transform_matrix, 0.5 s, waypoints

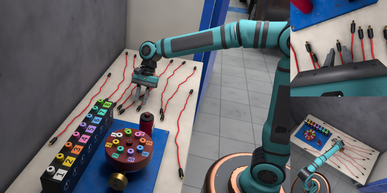R 664 -102 39, 10 44 -89, 97 -23 0, 25. Base. Camera 600 834 704, 4 -83 -56, -99 -10 7
matrix: 0.203 0.974 0.102 0.664 0.869 -0.227 0.439 -0.102 0.451 0.000 -0.893 0.039; gripper: 0.025
base: 0.000 0.000 0.000

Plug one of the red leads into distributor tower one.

matrix: 0.203 0.974 0.104 0.667 0.867 -0.228 0.443 -0.091 0.455 0.001 -0.890 0.015
